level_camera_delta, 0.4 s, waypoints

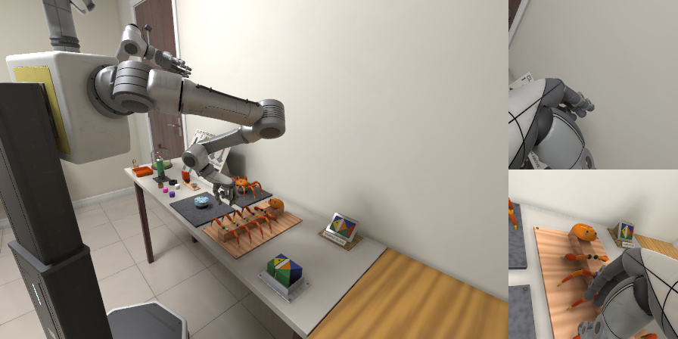R -113 476 894, 2 100 1, 100 -2 -2, 28, tips 15 28 134, 25 73 135, 7 73 135, -11 43 71. L -324 -63 1223, 96 29 -3, 6 -31 -95, 104, tips 9 10 133, 25 -112 135, 6 -113 135, -11 -113 131. Base. Camera 570, 1 35 94, 100 -2 0

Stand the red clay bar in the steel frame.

R418500626500464501499t500500500m500500500r500500500 L499500501500500500500t500500500 B500500500
